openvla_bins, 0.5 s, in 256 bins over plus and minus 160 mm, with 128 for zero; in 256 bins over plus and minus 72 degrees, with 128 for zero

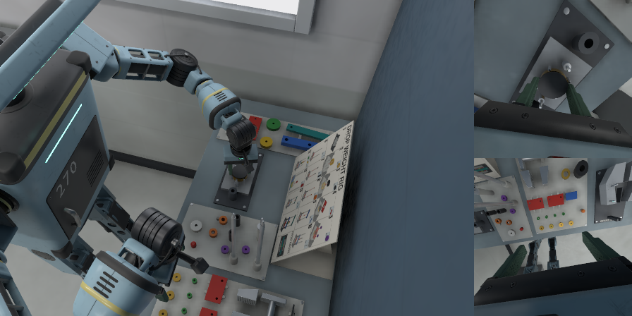R -147 256 886, -1 58 81, -22 79 -57, 110. L 10 44 1368, -1 58 81, -100 6 -6, 54. Base. Camera 1182, 1 -58 -81

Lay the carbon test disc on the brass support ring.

128 128 128 128 128 128 255 128 129 131 128 128 128 93 128 128 128
